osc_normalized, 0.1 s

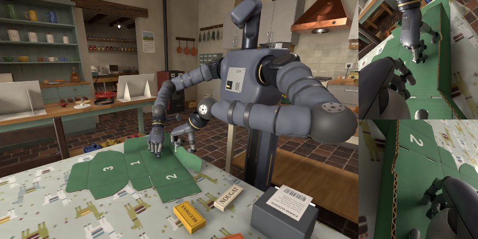R 493 -39 -2, 1 1 -100, 43 90 1, 26, tips 16 19 106, 16 75 107, 6 44 74, -10 40 66, -22 39 60. L 444 125 93, 7 0 -100, -48 87 -4, 27, tips 17 -18 107, 16 -76 108, 6 -43 74, -10 -40 66, -22 -39 59. Base. Camera 699 728 433, -35 -88 -30, -93 38 -1

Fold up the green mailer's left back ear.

[0.000, 0.000, 0.000, 0.000, 0.000, 0.000, 0.31, 0.000, 0.000, 0.000, 0.000, 0.000, 0.000, 0.000, 0.000, 0.000, 0.000, 0.000, 0.000, 0.000, 0.000, 0.000, 0.148, 0.032, -0.003, -0.004, -0.047, 0.023, 0.39, -0.003, 0.007, 0.000, -0.001, -0.012, -0.006, 0.000, 0.000, 0.000, 0.000, 0.000, 0.000, 0.000, 0.000, 0.000, 0.000, 0.000, 0.000]
